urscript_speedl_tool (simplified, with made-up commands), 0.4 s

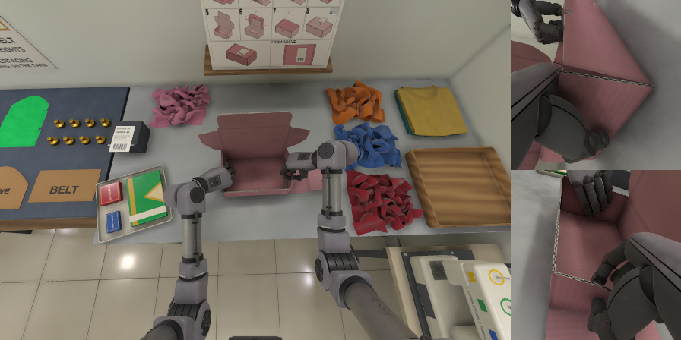R 130 728 250, -12 97 -22, -93 -3 38, 0, tips 13 38 108, 21 49 109, 5 46 61, -12 43 56, -28 39 49. L -117 745 267, 1 80 60, -99 11 -13, 7, tips 15 -35 124, 21 -56 124, 5 -58 124, -12 -60 121, -31 -62 109. Base. Head 0 69. Camera 1571, 0 93 36, 100 0 0

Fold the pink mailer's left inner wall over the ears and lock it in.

right: speedl(in_tool([0.000, 0.000, 0.000, 0.00, 0.00, 0.00]), a=5)
right: rq_move(255)
right: set_thumb([0.000, 0.000, 0.000])
right: set_index([0.000, 0.000, 0.000])
right: set_middle([0.000, 0.000, 0.000])
right: set_ring([0.000, 0.000, 0.000])
right: set_little([0.000, 0.000, 0.000])
left: speedl(in_tool([0.020, 0.002, 0.014, -0.02, -0.03, 0.00]), a=5)
left: rq_move(255)
left: set_thumb([-0.004, 0.031, 0.018])
left: set_index([0.002, -0.019, 0.010])
left: set_middle([0.000, -0.008, 0.004])
left: set_ring([0.000, -0.003, 0.002])
left: set_little([0.001, 0.001, 0.000])
set_base([0.000, 0.000, 0.000])
set_head([0.00, 0.00])
